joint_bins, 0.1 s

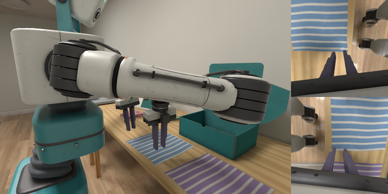R joints 78 38 -90 124 -106 83 0, 361 -98 77, 7 9 -99, 100 -8 6, 26. L joints 76 47 -89 130 -107 84 6, 344 137 78, 7 -8 -99, -97 -22 -5, 26. Torso joints 375. Base. Camera 3 -558 405, 52 83 -20, 85 -53 0

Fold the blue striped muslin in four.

128 128 127 130 127 127 122 51 127 128 127 130 126 127 123 52 128 128 128 128
